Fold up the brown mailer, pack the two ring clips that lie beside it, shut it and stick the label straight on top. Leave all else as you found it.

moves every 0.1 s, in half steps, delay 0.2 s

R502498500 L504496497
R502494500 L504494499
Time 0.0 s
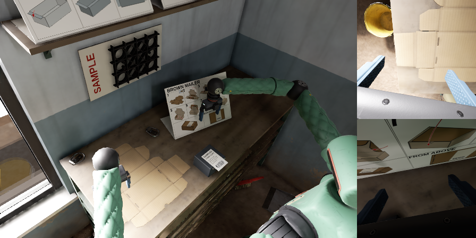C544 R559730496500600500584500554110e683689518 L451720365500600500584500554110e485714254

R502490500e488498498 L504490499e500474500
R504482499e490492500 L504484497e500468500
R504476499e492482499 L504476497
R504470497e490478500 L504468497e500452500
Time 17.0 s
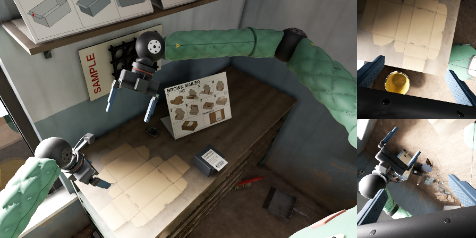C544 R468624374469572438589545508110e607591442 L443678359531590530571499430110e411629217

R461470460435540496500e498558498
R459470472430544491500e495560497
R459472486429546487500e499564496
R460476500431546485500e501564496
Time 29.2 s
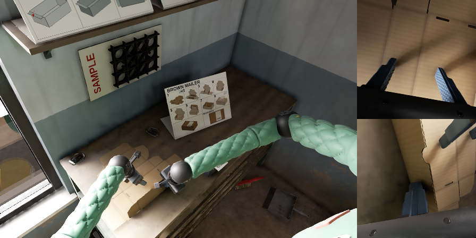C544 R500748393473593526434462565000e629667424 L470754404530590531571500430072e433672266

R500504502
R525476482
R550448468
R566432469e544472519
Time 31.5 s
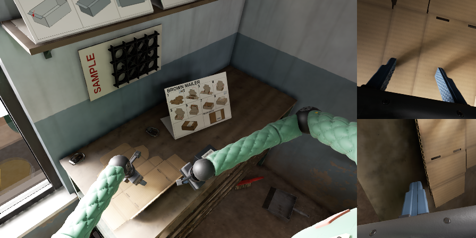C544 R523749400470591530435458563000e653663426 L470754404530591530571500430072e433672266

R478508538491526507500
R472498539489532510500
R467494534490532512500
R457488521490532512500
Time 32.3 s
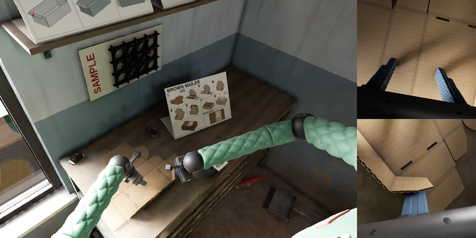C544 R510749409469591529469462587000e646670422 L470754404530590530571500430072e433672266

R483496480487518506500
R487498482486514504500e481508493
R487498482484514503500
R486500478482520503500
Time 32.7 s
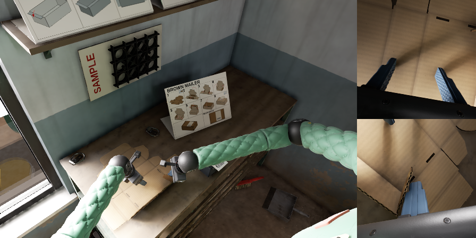C544 R505749405468592523485471595000e644674419 L470754404530590531571500430072e433672266

R487504472478528503500
R491506469476532504500
R496504472478532503500
R500504476481532505500
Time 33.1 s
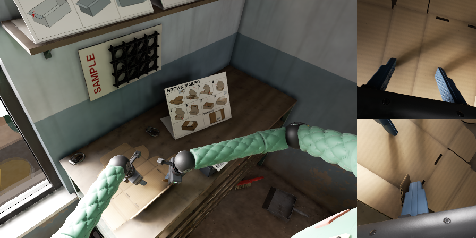C544 R503750400469594516502484599000e642678416 L470754404530590531571500430072e433672266

R504502485483532507500
R513482516484530503500
R519458544483528497500
R521444541487524492500
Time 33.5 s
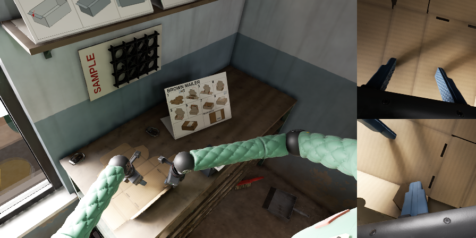C544 R503749398469595511525497597000e644683412 L470754404530590531571500430072e433672266

R519444519491518491500e493478519
R515440506493516491500
R515444504494516491500
R511462502
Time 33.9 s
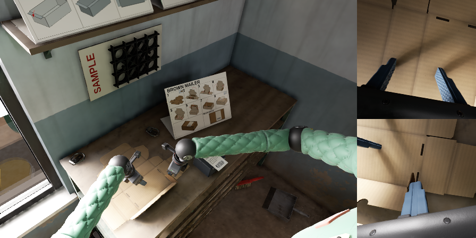C544 R507738404476597507539503592000e645678416 L470754404530590531571500430072e433672266

R504486501498504498500
hold
hold
hold
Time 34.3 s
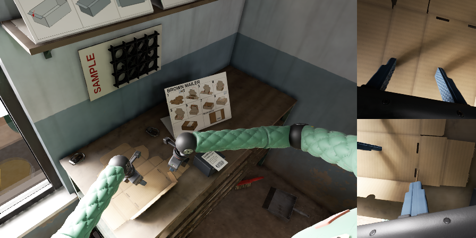C544 R508733405479598506544504590000e645677417 L470754404530590531571500430072e433672266

hold
R500498498
hold
hold
hold
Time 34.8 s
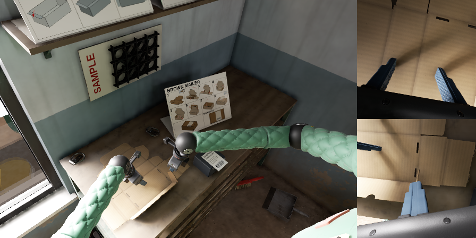C544 R508733405479598506544504590000e645677417 L470754404530590531571500430072e433672266

R515510528499508494500
R529522556496514490500
R538530575494520487500
R543532580494522487500
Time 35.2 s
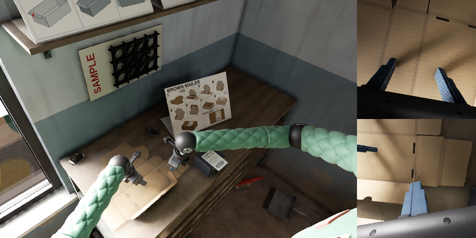C544 R512737412484598506550503587000e646677417 L470754404530590531571500430072e433672266

R543532582494522487500
R543534580494520487500e499490508
R541536577494520485500e491492507
R535536569496520486500e486496504
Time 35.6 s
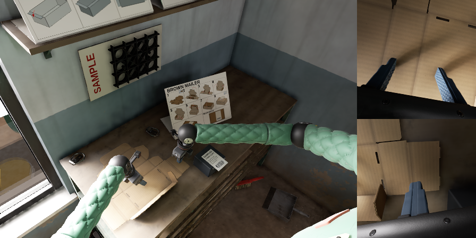C544 R520744429494600502563502578000e649675418 L470754404530590531571500430072e433672266

R524540547496514490500
R514540526499508494500
R505534507
R500524498
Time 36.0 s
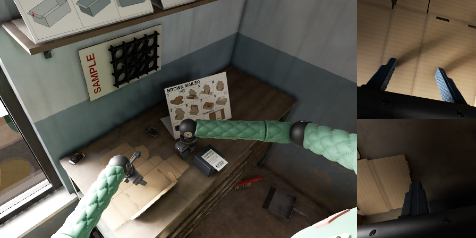C544 R525752437500600500569500572000e648675418 L470754404530590531571500430072e433672266

R493512491
R490504487
hold
R497496494
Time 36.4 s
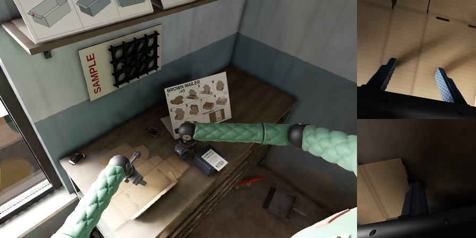C544 R524755437501600501569499572000e646677417 L470754404530590531571500430072e433672266

R497490494
R497482494
R495474493
R493468491
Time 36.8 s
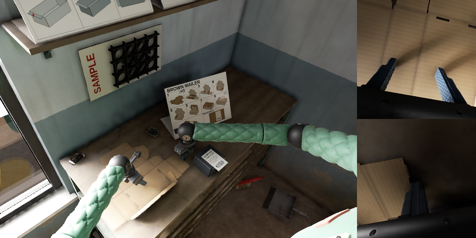C544 R524754437501600501569499572000e646677417 L470754404530591530571500430072e433672266

R490460485
R485456480
R478460475498500502500
R473464470
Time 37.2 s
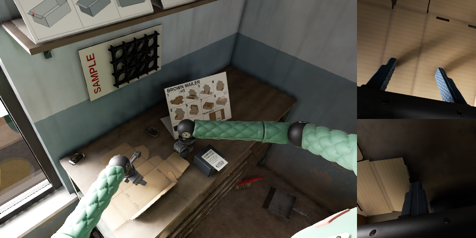C544 R522746435501600501569499572000e646675418 L470754404530591530571500430072e433672266

R470470466
R473476468e470498503
R490478489
R506480511
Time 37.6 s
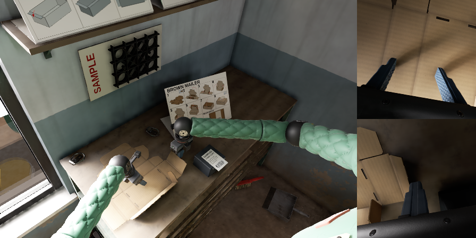C544 R517740430501600501570499572000e642675419 L470754403530590530571500430072e433672266

R488492524
R455508523
R427520524
R419526527
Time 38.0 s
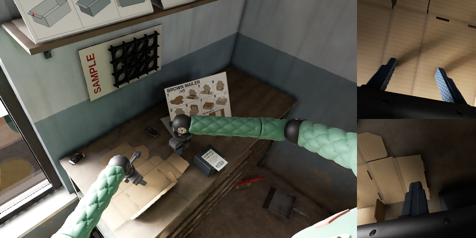C544 R513739433500600500569500572000e638674420 L470754403530590531571500430072e433672266

R427532524
R440540520
R467544511
R487542506
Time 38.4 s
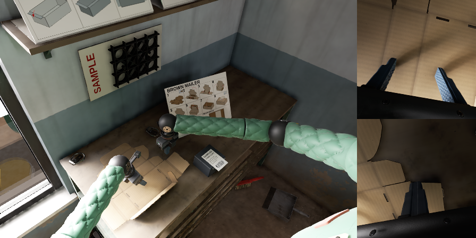C544 R497748439501600500569500572000e622675417 L470754403530590531571500430072e433672266

R500526502
hold
hold
hold
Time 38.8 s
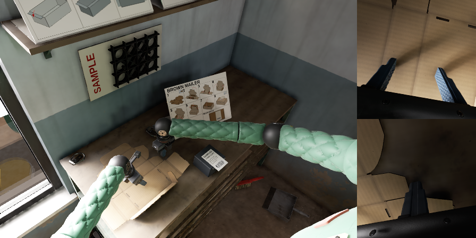C544 R496753439500600500569500572000e619677415 L470754403530590531571500430072e433672266

R501510496
R499520494
R494516491500502500500
R490504489e477500496
R492500489
